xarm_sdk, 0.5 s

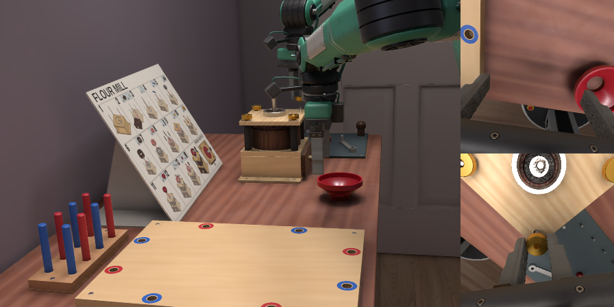R 516 -122 988, 0 0 -100, 83 -55 0, 24. L 428 249 925, 0 0 -100, -1 -100 0, 110. Base. Camera 317 1379 1253, 24 -93 -26, -97 -24 -6
right.set_servo_cartesian([515.7, -121.7, 987.7, -179.8, -0.1, 56.6])
right.set_gripper_position(187)
left.set_servo_cartesian([428.1, 248.7, 925.2, 180.0, 0.2, -0.6])
left.set_gripper_position(850)
base.move(0.0, 0.0, 0.0)

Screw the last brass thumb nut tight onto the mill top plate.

right.set_servo_cartesian([515.4, -122.2, 966.4, -180.2, 0.1, 56.6])
right.set_gripper_position(2)
left.set_servo_cartesian([428.3, 248.7, 925.2, 180.0, 0.2, -0.6])
base.move(0.1, 0.0, 0.0)
